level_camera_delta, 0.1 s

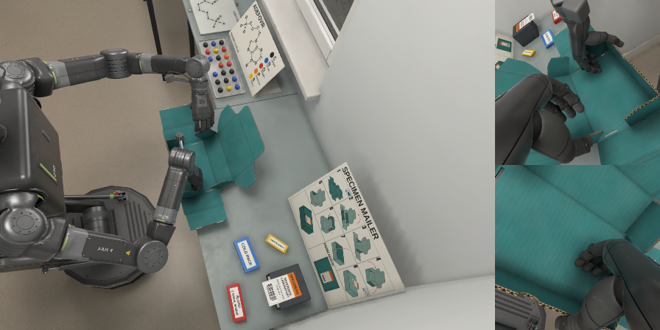R -131 1161 463, -51 85 -10, 83 52 18, 74, tips 15 2 125, 21 91 125, 4 91 125, -12 91 122, -25 80 110. L -89 1062 659, -13 99 -4, -30 0 95, 32, tips 14 -23 124, 21 -70 125, 4 -71 125, -12 -71 122, -28 -73 109. Base. Camera 1200, 9 90 42, 99 -10 0

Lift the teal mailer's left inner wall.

R498510497499500503504t501505501i501518497m500499500r500500500l499501500 L507522497500499500500t500500500i500500500m500500500l500500500 B500500500
